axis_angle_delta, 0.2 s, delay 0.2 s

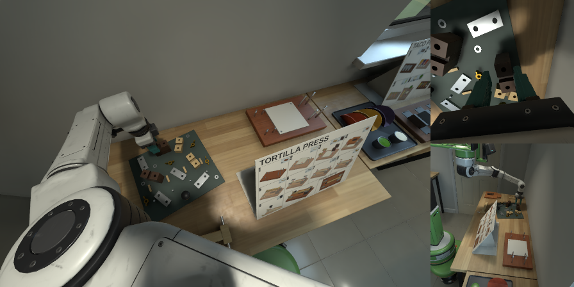R 826 339 90, 0 0 -100, 99 12 0, 42. Base. Head -17 63. Camera 503 177 618, 43 -13 -89, -29 -96 0

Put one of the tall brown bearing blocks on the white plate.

position: 0.4 -0.4 -2.7; rotation: 0.53 0.03 0.85 1.0
base: 0.0 0.0 0.0
head: 0.1 0.0
